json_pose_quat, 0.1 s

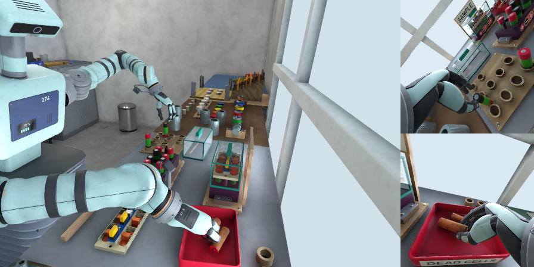R 741 -220 30, 18 47 -87, 94 -34 2, 15, tips 13 24 105, 20 52 105, 6 52 105. L 465 306 94, 0 0 -100, -98 18 0, 26, tips 12 -20 105, 20 -58 106, 5 -59 105. Base. Camera 784 -607 426, -16 91 -38, 98 19 5
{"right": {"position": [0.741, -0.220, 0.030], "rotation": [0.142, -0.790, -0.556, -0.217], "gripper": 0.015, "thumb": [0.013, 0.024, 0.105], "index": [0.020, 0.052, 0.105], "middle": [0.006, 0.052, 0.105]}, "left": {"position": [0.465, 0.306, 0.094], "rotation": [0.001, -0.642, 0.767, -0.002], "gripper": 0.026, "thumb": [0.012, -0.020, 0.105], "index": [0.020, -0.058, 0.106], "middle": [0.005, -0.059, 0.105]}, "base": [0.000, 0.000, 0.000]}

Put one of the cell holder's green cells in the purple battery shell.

{"right": {"position": [0.741, -0.221, 0.023], "rotation": [0.148, -0.792, -0.554, -0.211], "gripper": 0.000, "thumb": [0.014, 0.034, 0.103], "index": [0.019, 0.047, 0.103], "middle": [0.005, 0.049, 0.104]}, "left": {"position": [0.466, 0.305, 0.094], "thumb": [0.012, -0.021, 0.105], "index": [0.021, -0.059, 0.106]}}
